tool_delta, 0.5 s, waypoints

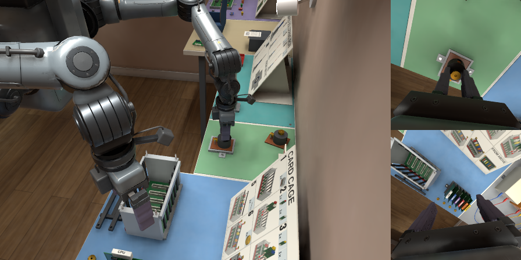R -137 495 361, 4 100 -1, 61 -3 -80, 94. L 80 760 850, 0 100 0, 6 0 -100, 29. Base. Camera 825, -2 66 75, 100 3 0

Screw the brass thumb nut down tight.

R500500500 L500500500500501378500 B500500500
